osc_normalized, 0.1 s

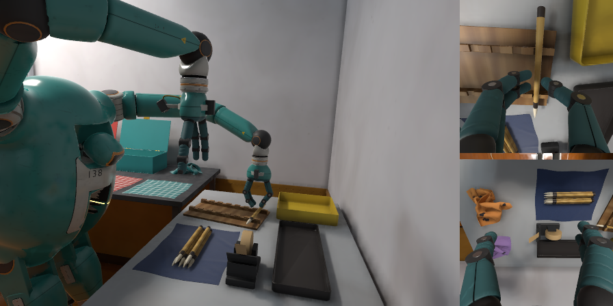R 463 -164 292, 0 0 -100, 0 100 0, 126, tips 0 -75 146, 12 74 147, -12 74 147. L 594 262 62, 0 0 -100, 97 -23 0, 15, tips 0 16 145, 12 -15 147, -12 -16 146. Base. Camera 640 -789 420, -15 98 -17, 99 15 5

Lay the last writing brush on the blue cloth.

[0.000, 0.000, 0.000, 0.000, 0.000, 0.000, -1.00, 0.000, 0.000, 0.000, 0.000, 0.000, 0.000, 0.000, 0.000, 0.000, -0.001, -0.001, -0.003, 0.000, 0.000, 0.000, 0.77, 0.000, 0.000, 0.000, 0.000, 0.000, 0.000, 0.000, 0.000, 0.000, 0.000, 0.000, 0.000]
